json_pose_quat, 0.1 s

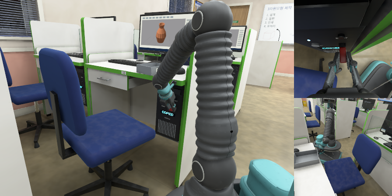R 42 -499 583, -43 -44 -79, -71 70 0, 18. Camera 335 396 954, -16 -93 -32, -99 15 4
{"arm": {"position": [0.042, -0.499, 0.583], "rotation": [0.298, 0.364, -0.873, 0.126], "gripper": 0.018}}

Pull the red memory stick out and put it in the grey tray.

{"arm": {"position": [0.046, -0.493, 0.583], "rotation": [0.299, 0.362, -0.874, 0.124], "gripper": 0.000}}
